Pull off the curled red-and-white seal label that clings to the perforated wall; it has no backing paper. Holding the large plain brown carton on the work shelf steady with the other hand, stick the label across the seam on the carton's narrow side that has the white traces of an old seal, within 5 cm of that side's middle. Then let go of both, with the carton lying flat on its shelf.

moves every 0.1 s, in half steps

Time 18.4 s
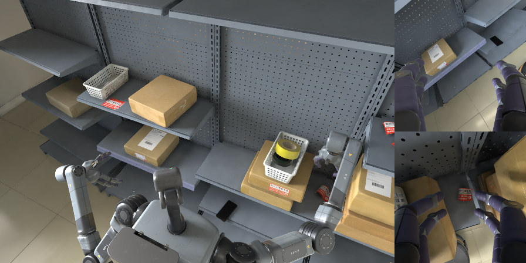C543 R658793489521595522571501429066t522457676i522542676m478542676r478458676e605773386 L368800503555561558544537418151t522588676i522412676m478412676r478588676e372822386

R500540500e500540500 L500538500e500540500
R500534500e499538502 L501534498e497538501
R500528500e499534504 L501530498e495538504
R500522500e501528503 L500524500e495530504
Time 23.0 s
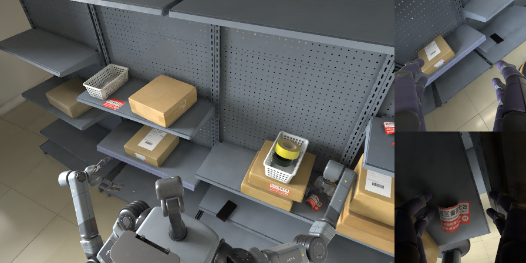C543 R655847475500600500567500425124t522429676i522572676m478572676r478428676e603794383 L368809502555561557544537418151t522588676i522412676m478412676r478588676e371833387

R491500482
R491500484
R493500488
R496502492
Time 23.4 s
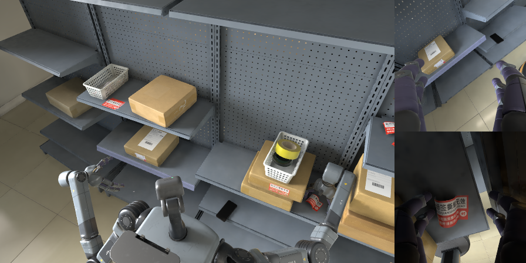C543 R653847472500600500567500425124t522429676i522572676m478572676r478428676e604796378 L368809502555561557544537418151t522588676i522412676m478412676r478588676e371833387

hold
hold
R500498500
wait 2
R495500494
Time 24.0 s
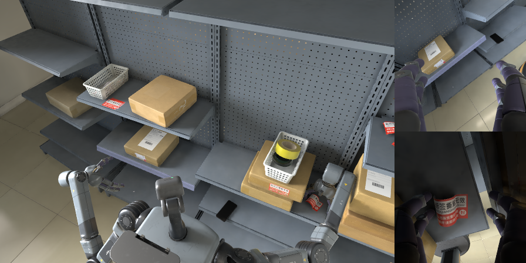C543 R653847471500600500567500425124t522429676i522572676m478572676r478428676e604796378 L368809502555561557544537418151t522588676i522412676m478412676r478588676e371833387

R487500487m500499500
R486500485t500504500i500494501m500493501r500505501
R488500489t500501499i500498500m500499500r500501500
R492500494t500503500i500495501m500494501r500505501
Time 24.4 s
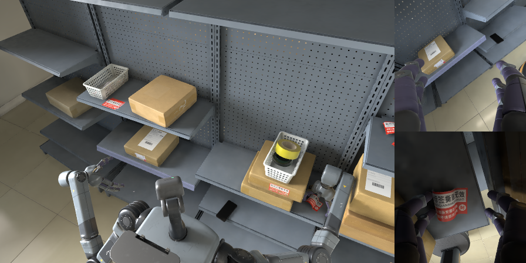C543 R650847469500600500567500425119t522431676i522569676m478568676r478430677e604797374 L368809502555561557544537418151t522588676i522412676m478412676r478588676e371833387

Rt500499500i500501500m500502500r500499500
Rt500499500i500502499r500499499
Rt500501500i500500499m500501500r500501499
Rt500503500i500496500m500495500r500503500
Rt500502500i500498500m500499500r500501500
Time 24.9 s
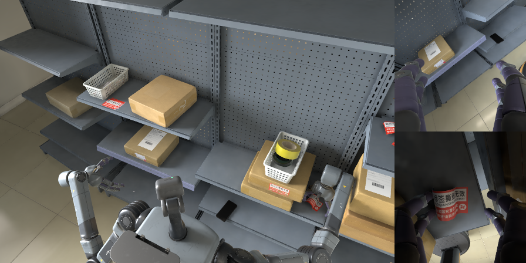C543 R650847469500600500567500425116t522432676i522567676m478566676r478432676e604797374 L368809502555561557544537418151t522588676i522412676m478412676r478588676e371833387

Rt500505501i500494501m500495501r500506501
Rt500503500i500498500m500499500r500503500
Rt500501500i500496500m500496500r500504500
Rt500500499i500500499m500500499r500500499
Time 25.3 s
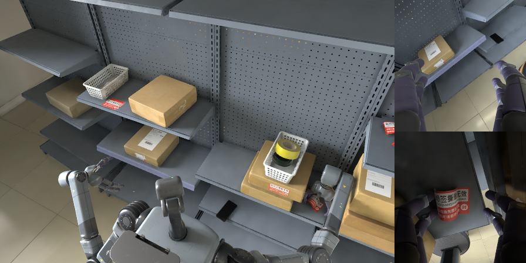C543 R650847469500600500567500425109t522435676i522563676m478564677r478436676e604797374 L368809502555561557544537418151t522588676i522412676m478412676r478588676e371833387

R501500498t500502500i500495500m500496500r500505500
Rt500502500i500499500m500499500r500501500
Rt500502500i500496500m500497500r500504500
Rt500506500i500491500m500491500r500509500
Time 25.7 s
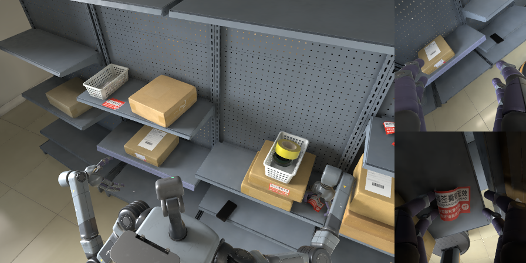C543 R650847468500600500567500425104t522438676i522560676m478561676r478440676e604797374 L368809502555561557544537418151t522588676i522412676m478412676r478588676e371833387

Rt500500499i500499500m500500499r500501500
Rt500505500i500494500m500493500r500506500
Rt500501500i500503500m500502500r500497500
Rt500503500i500499500m500498500r500501500
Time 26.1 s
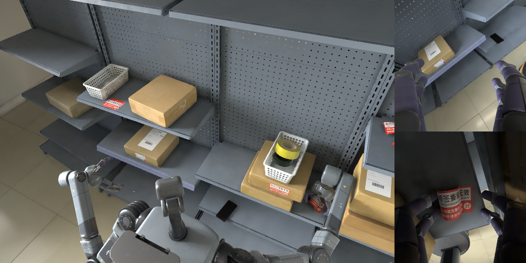C543 R650847468500600500567500425096t522442676i522557676m478557676r478443676e604797374 L368809502555561557544537418151t522588676i522412676m478412676r478588676e371833387

Ri500496500m500496500r500504500
Rt500505500i500489500m500490500r500511500
Rt500510500i500484499m500484499r500516499
Rt500513499i500482498m500481498r500518498
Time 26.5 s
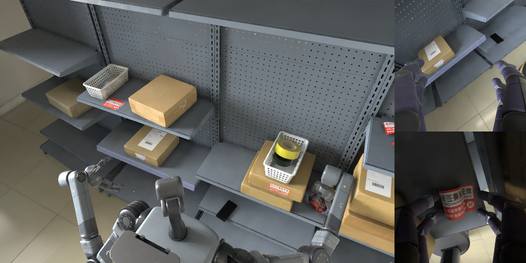C543 R650847468500600500567500425076t522449676i522544676m478545676r478456676e604797374 L368809502555561557544537418151t522588676i522412676m478412676r478588676e371833387

Rt500499500i500507500m500505500r500494500
hold
Ri500513501
Rt500498500m500508500
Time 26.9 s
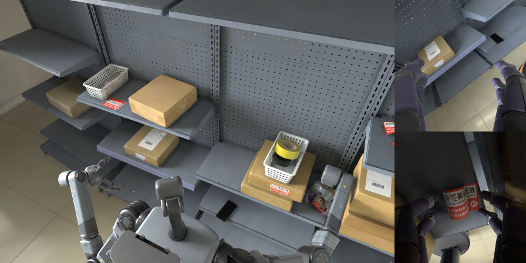C543 R650847468500600500567500425087t522446676i522553676m478552676r478448676e604797374 L368809502555561557544537418151t522588676i522412676m478412676r478588676e371833387

Rm500503500r500498500
Rt500501500i500499500m500499500r500501500
Rt500504500i500494500m500493500r500506500
R501500498t500509499i500488499m500486499r500513499
Rt500502500i500498500m500497500r500503500
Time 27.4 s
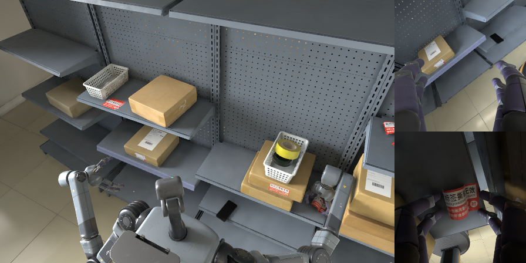C543 R650847468500600500567500425078t522451676i522548676m478548676r478453676e604797373 L368809502555561557544537418151t522588676i522412676m478412676r478588676e371833387

Rt500501500i500501500m500500501
Ri500503500m500501500
Rt500504500i500498500m500498500r500501500
Ri500494500m500494500r500506500
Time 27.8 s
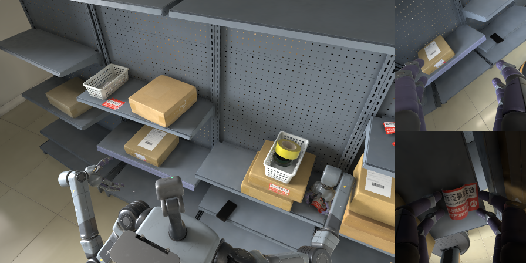C543 R650847468500600500567500425076t522452676i522548676m478547676r478453676e604797373 L368809502555561557544537418151t522588676i522412676m478412676r478588676e371833387

Rt500507500i500488499m500488499r500513499
Rt500510498i500483497m500482497r500518497
Rt500501500i500499500m500499500r500501500
Rt500503500i500499500m500494499r500503500
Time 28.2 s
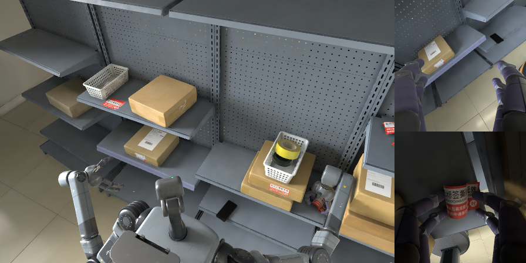C543 R650847468500600500567500426055t522460675i522534674m478545676r478462675e604797373 L368809502555561557544537418151t522588676i522412676m478412676r478588676e371833387

Rt500504500i500496500m500489499r500509499
Rt500499500i500507501m500497500r500496500
Ri500509501r500495500
Rt500497501i500512502r500494501
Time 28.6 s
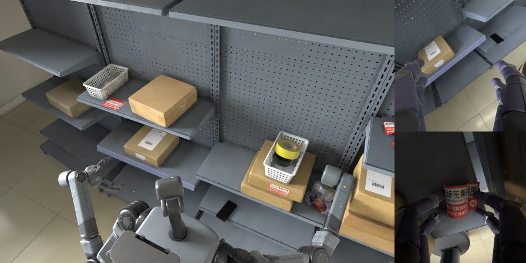C543 R650847468500600500567500425062t522459675i522539675m478544676r478459676e604797373 L368809502555561557544537418151t522588676i522412676m478412676r478588676e371833387

Ri500508501r500498500
R500500500m500497500
R499498502i500499500r500501500
R498494503i500496500
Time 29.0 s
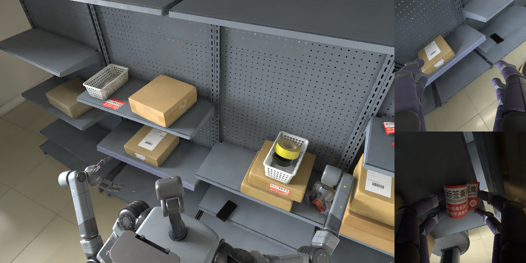C543 R650847468500600500567500425070t522457676i522546676m478542676r478457676e604797373 L368809502555561557544537418151t522588676i522412676m478412676r478588676e371833387

R502494508m500499500
R505498511t500503500i500496500m500498500r500503500
R506500509t500503499i500497499m500496499r500504499
R507500507t500507498i500491498m500490498r500510498
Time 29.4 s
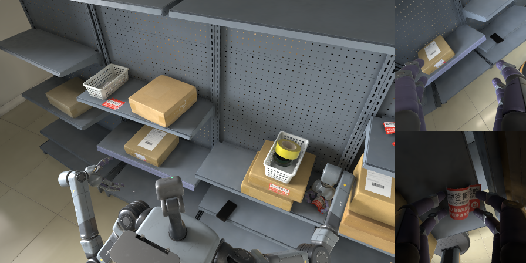C543 R651846470500600500567500425063t522459676i522542676m478540676r478459676e604797376 L368809502555561557544537418151t522588676i522412676m478412676r478588676e371833387

Rt500503500i500496500m500497500r500503500
R502500501t500499501i500500501m500503501r500498501
Ri500503501r500496501
Rt500501500i500499500m500501500r500500501
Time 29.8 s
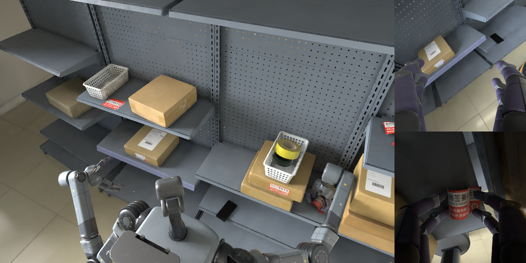C543 R651846471500600500567500425059t522461676i522539676m478538676r478461676e604796377 L368809502555561557544537418151t522588676i522412676m478412676r478588676e371833387

Rr500502500
R500502500i500497500m500497500
R500504500t500506499i500491498m500491499r500509498
R500504500t500502499i500496499m500497499r500504499
R500504500t500507499i500491498m500491498r500510498
